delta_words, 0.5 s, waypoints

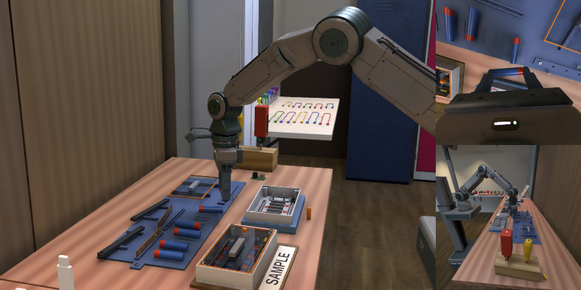R 16 403 1142, -1 100 -1, -10 1 99, 64. Base. Camera 470, 0 24 97, 100 0 0

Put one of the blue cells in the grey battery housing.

R right 56 up 3 away 19 cw 35 close 10 B500500500
